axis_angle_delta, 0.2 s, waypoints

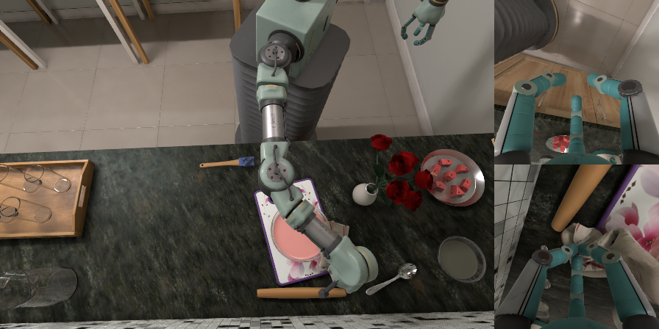R 524 -650 976, 19 -4 -98, -58 80 -14, 2, tips 0 -6 147, 7 6 147, -9 6 145. L 400 247 1076, 0 0 -100, 20 98 0, 35, tips 0 26 147, 22 -13 146, -22 -13 146. Base. Camera 289 -759 1899, -21 29 -93, 87 49 -4

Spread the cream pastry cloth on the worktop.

right position: 2.0 0.0 -2.2; rotation: 0.07 -0.85 -0.52 8.7; gripper: 3.0; thumb: 0.0 2.7 -1.9; index: -3.1 -2.0 -2.9; middle: 2.7 -1.6 -2.2
left position: 0.0 0.0 0.0; gripper: 3.6; thumb: 0.0 0.0 -0.1; index: 0.0 0.0 0.0; middle: 0.0 0.0 0.0
base: 0.0 0.0 0.0
